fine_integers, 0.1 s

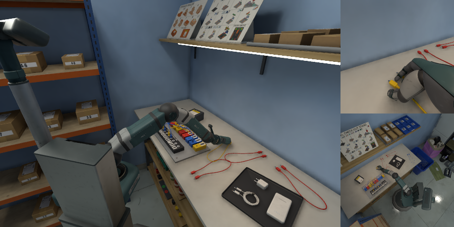R 620 -533 13, 76 -2 -65, -3 -100 -1, 16, tips 15 25 124, 15 69 125, 6 43 74. Base. Camera -438 -438 742, 86 25 -45, 26 -96 -3
61972,-53302,1321,28529,-516,13081,1624,1532,2488,12421,1536,6881,12511,624,4343,7395,0,0,0

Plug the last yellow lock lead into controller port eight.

61970,-53301,1331,28527,-534,13068,1503,1540,2735,12419,1529,6692,12510,663,4379,7349,-1,0,0
